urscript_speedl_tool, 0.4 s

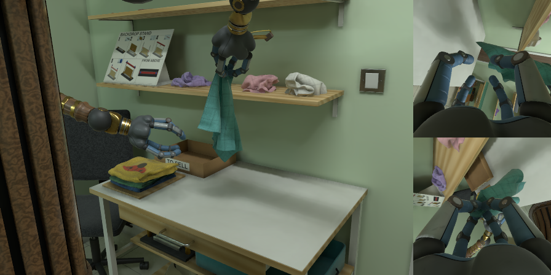R 63 117 1188, -14 74 65, -58 47 -67, 3, tips 0 -13 174, 10 -2 172, -1 10 172, -10 0 173. L -119 368 1228, 92 37 14, 13 -62 77, 59, tips 0 39 179, 39 0 179, 0 -40 179, -39 0 179. Base. Camera 617, -1 28 96, 100 4 0

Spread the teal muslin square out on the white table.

speedl(in_tool([0.000, 0.000, 0.000, 0.00, 0.00, 0.00]), a=5) # right
rq_move(255) # right
set_thumb([0.000, 0.000, 0.000]) # right
set_index([0.000, 0.000, 0.000]) # right
set_middle([0.000, 0.000, 0.000]) # right
set_ring([0.000, 0.000, 0.000]) # right
speedl(in_tool([-0.089, 0.036, -0.008, 0.31, -0.35, -0.10]), a=5) # left
rq_move(178) # left
set_thumb([0.000, 0.000, 0.000]) # left
set_index([0.000, 0.000, 0.000]) # left
set_middle([0.000, 0.000, 0.000]) # left
set_ring([0.000, 0.000, 0.000]) # left
set_base([0.000, 0.000, 0.000])
